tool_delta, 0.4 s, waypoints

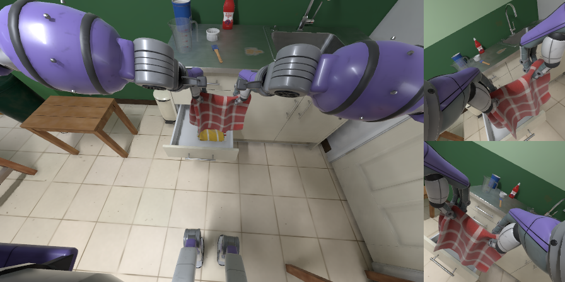R 85 316 360, -17 98 14, -8 -15 99, 0, tips 18 43 122, 21 58 126, 4 57 124, -12 55 120. L -35 316 367, 17 98 11, -19 14 -97, 0, tips 16 -43 122, 23 -58 125, 5 -57 124, -13 -55 120. Base. Head 3 57. Camera 1355, 0 84 54, 100 0 0

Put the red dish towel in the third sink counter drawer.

R500500500t501523489i499482493m500494497r500500500 L500499500500500500500t502479490i498515494m499506497r500501500 B549528497
